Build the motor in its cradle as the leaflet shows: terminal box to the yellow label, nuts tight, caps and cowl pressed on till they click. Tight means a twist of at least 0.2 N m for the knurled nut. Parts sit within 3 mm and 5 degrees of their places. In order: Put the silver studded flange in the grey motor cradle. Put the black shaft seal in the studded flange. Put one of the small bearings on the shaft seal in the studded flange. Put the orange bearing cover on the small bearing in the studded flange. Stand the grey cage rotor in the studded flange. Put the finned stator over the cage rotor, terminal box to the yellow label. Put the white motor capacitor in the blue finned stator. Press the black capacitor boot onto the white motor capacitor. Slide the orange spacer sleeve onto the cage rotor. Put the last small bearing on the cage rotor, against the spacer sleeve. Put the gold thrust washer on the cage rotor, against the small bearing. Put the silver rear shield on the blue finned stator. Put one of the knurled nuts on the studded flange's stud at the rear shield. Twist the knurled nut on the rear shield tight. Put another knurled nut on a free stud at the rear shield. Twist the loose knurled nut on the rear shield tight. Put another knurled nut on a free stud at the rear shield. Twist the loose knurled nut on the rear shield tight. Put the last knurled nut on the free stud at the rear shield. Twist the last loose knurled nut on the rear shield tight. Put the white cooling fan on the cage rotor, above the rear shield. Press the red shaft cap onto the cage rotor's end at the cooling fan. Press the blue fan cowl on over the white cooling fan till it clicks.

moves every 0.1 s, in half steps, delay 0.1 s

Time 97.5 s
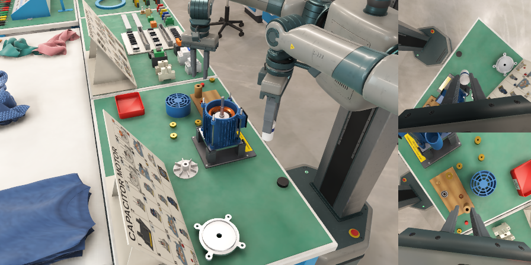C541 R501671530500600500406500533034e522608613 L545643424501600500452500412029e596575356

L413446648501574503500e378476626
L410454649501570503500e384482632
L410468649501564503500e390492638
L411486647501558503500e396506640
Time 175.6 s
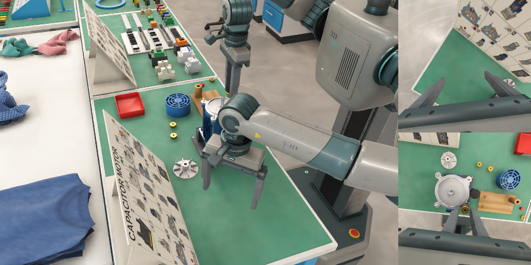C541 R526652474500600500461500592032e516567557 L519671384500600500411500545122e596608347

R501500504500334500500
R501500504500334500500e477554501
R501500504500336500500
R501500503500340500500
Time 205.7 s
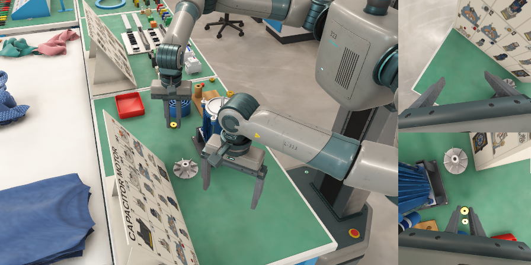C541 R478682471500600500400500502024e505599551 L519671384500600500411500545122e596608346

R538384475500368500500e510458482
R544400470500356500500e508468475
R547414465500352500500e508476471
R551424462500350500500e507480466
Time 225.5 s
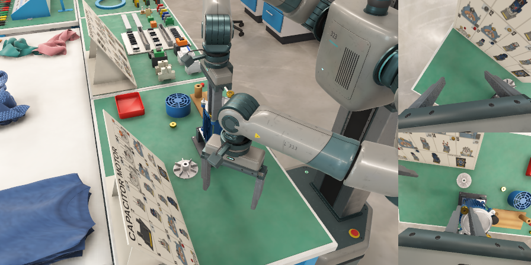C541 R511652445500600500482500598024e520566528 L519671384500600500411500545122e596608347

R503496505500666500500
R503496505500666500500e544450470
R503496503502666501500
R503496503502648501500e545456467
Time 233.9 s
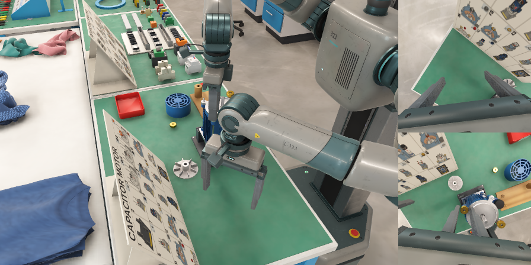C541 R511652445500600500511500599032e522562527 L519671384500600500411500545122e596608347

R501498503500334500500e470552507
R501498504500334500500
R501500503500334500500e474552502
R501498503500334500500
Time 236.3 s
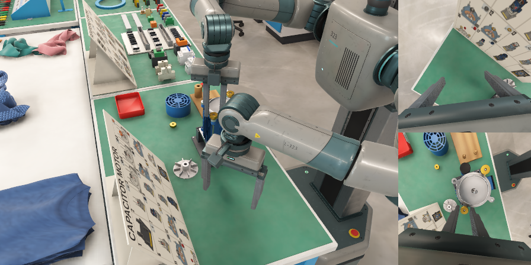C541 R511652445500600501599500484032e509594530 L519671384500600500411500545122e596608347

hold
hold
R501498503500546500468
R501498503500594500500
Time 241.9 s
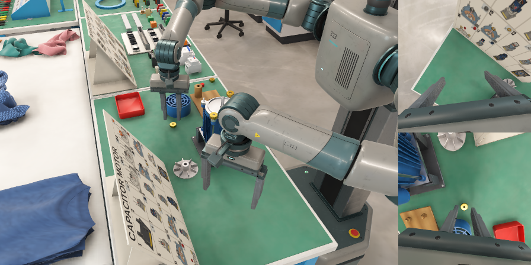C541 R475690488500600500400500507038e506600565 L519671384500600500411500545122e596608346

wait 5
R502498501
hold
hold
R504518501
R504536501
R504546501
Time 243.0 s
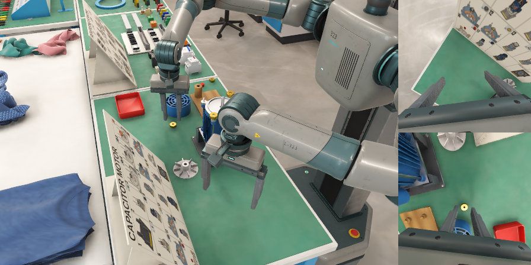C541 R476690488500600500400500507038e505601565 L519671384500600500411500545122e596608346

R502542501
R501528503
hold
hold
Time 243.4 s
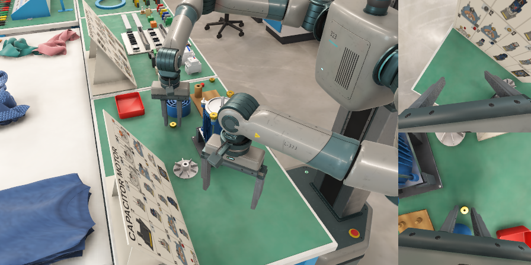C541 R476697488500600500400500507038e505605564 L519671384500600500411500545122e596608346

hold
hold
R502498501499500502482
hold
hold
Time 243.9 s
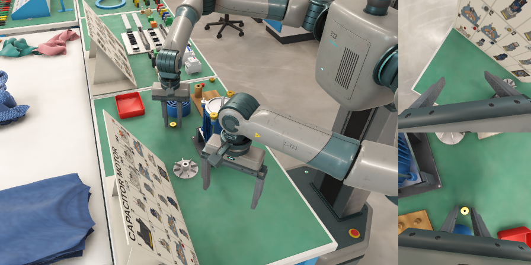C541 R476698488500600500400500507026e505605564 L519671384500600500411500545122e596608346

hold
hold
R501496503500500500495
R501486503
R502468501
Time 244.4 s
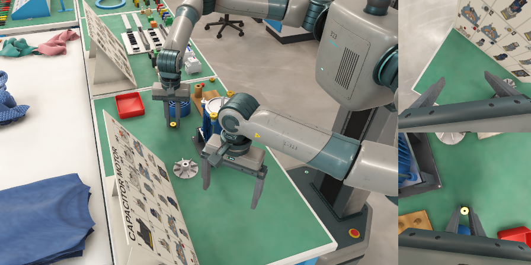C541 R476698488500600500400500507024e505605565 L519671384500600500411500545122e596608346

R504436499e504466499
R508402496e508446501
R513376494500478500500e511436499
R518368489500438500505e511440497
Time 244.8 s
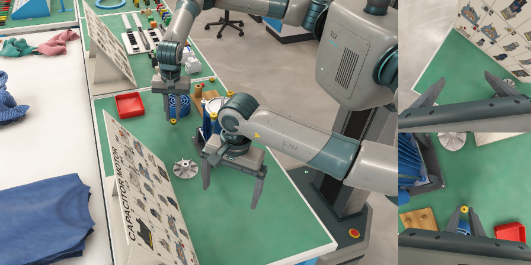C541 R476688488499600500400499507025e505601565 L519671384500600500411500545122e596608346

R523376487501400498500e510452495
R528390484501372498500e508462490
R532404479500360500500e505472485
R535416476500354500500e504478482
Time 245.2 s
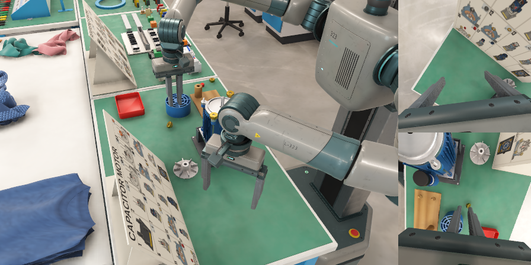C541 R479669485500600500410500457020e507592566 L519671384500600500411500545122e596608346

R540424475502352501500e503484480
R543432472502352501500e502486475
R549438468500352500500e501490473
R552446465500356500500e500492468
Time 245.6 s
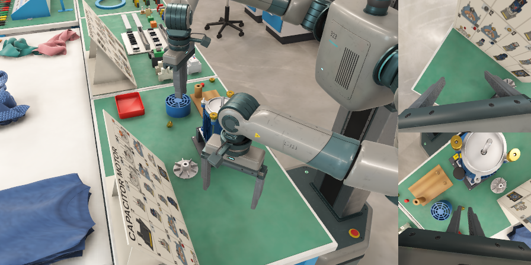C541 R485657481500600500467500405020e508588564 L519671384500600500411500545122e596608346

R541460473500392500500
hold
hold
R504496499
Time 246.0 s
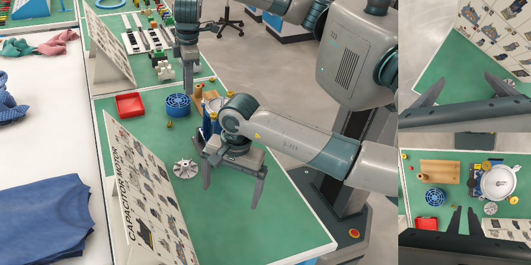C541 R491652477499600500522500402020e508586560 L519671384500600500411500545122e596608347

hold
hold
R489514509502502494519
R473532516502506488500
R448560529505510472500
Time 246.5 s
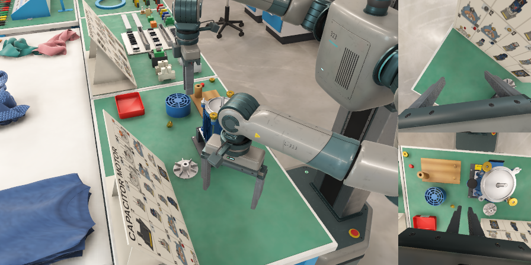C541 R491652477500600500524500403020e508587560 L519671384500600500411500545122e596608347

R428580537507516460500
R423590542510518453500
R425590540508520452500
R433586537506518456500
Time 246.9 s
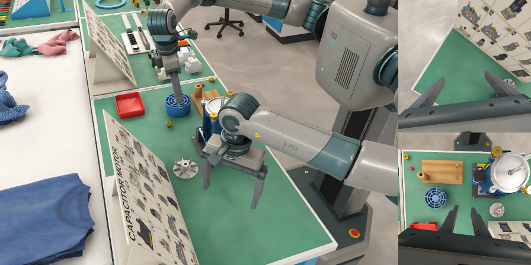C541 R481662481518598503517500401039e506597556 L519671384500600500411500545122e596608346

R446582530504516461500e496584412
R458580526503514467500e501576408
R467578523503512472500
R478576516503508480500
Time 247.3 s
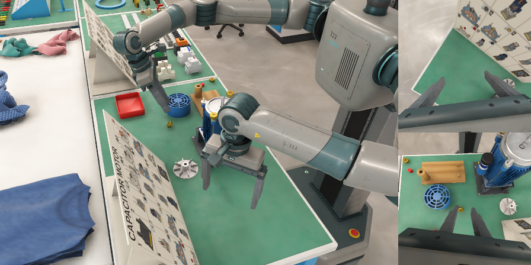C541 R471676486541591503508500400039e504610545 L519671384500600500411500545122e596608346

R488570511502506488500
R496554507
R500532506
hold
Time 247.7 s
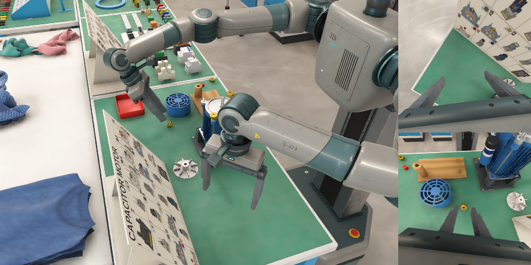C541 R468687488550586502503500400039e505620534 L519671384500600500411500545122e596609347

hold
hold
hold
hold
hold
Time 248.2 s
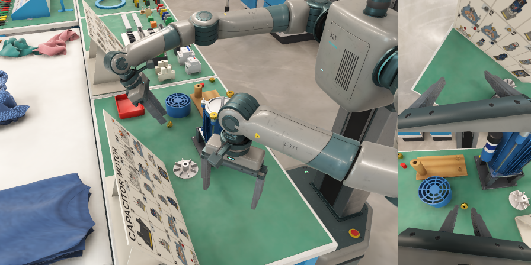C541 R468689488550587502503500400039e506621534 L519671384500600500411500545122e596609347

hold
R505498504
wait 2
R505498504
hold
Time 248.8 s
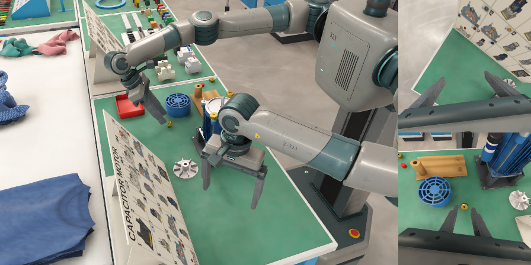C541 R468689488550587502503500400039e505621534 L519671384500600500411500545122e596609347

hold
hold
R516516503498498499500
R526532504
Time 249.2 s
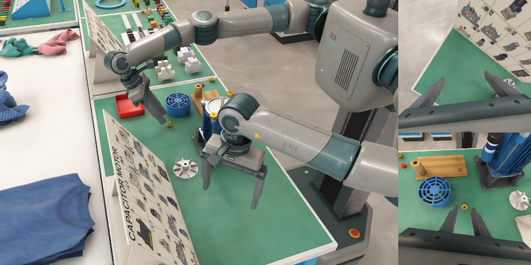C541 R468689488550587502503500400039e505621534 L519671384500600500411500545122e596609347

R532544506
R530542506
R521530505
R512514502500500500500
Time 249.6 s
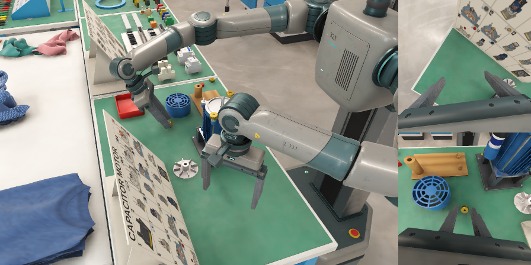C541 R472696488550587502504500400039e505624540 L519671384500600500411500545122e596609347

R506504502
hold
hold
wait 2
R503498503500500500481
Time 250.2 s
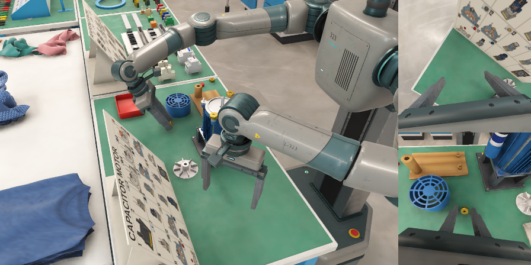C541 R473697488550586502504500400039e505625541 L519671384500600500411500545122e596609347

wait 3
R504498501500500500495
hold
R504494501
R503478503
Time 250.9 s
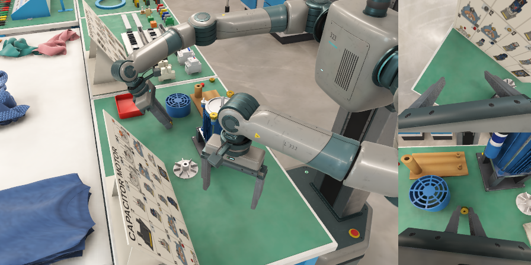C541 R473697488550586502504500400024e505625541 L519671384500600500411500545122e596609347

R503456503499500502500e499474502
R503418503498504512500e494440536 Le495498503
R504386501498508525500e493408565
R511362499500512538500
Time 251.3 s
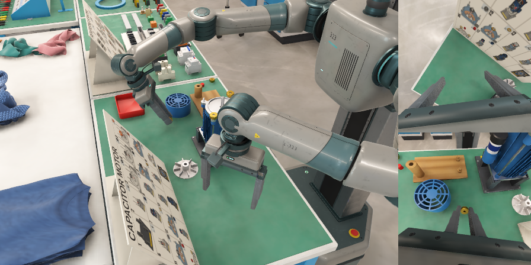C541 R473690488548588502504500400024e504621543 L519671384500600500411500545122e596608347

R521354494501516549500
R537356483500520557500
R554362470502522564500
R569370458503522566500e528374535
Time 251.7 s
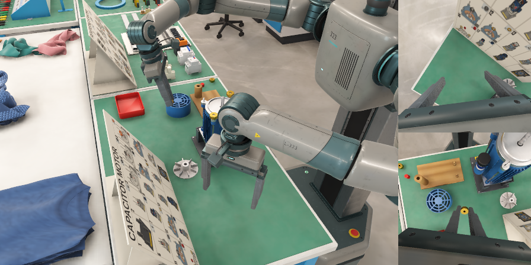C541 R476668487522597500495501400024e505603559 L519671384500600500411500545122e596608346

R580374451505522567500e534370501
R585378446508522564500e539368467
R588380445509522560500e544372437
R584402446508518551500e543392422
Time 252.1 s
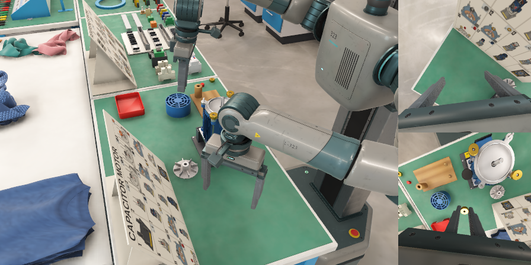C541 R487649479486599503483500402024e510582562 L519670384500600500411500545122e596608347

R578432448508514539500e538418418
R570480456506510525500
R559520463
R543548472
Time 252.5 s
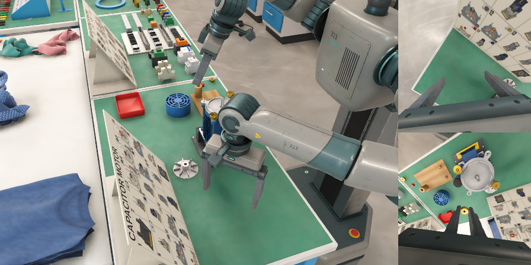C541 R499639470466594509475500403024e516567551 L520671384500600500411500545122e596608347

R528558484
R517546493
R509528499
hold
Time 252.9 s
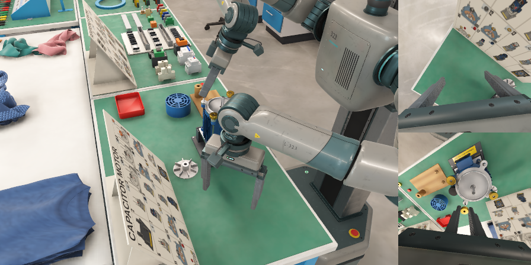C541 R504647467465593510474500403024e515570544 L519671384500600500411500545122e596608347

hold
hold
R501500503
hold
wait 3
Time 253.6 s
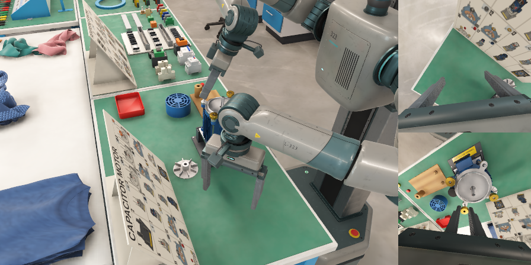C541 R504648467465593509474500403024e515571544 L519671384500600500411500545122e596608347

hold
hold
R499498502
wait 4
R503500503499500497500
R503500503497500495500
